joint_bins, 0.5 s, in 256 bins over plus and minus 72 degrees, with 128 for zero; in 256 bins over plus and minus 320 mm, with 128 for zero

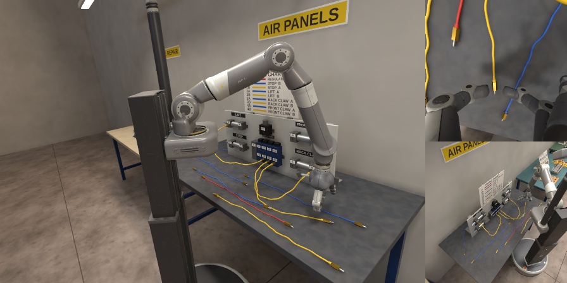R joints 4 61 -1 99 -6 24 -66, 587 -49 73, -1 -1 -100, 57 82 -2, 25, tips 0 -25 158, 30 125 156, 0 23 160, -30 125 157. Torso joints 985. Base. Camera 197 -926 701, -5 95 -31, 99 2 -10

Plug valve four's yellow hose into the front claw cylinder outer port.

132 136 131 121 125 125 122 42 128 128 128 128 128 128 128 128 128 128 128 128 128 128 128 128
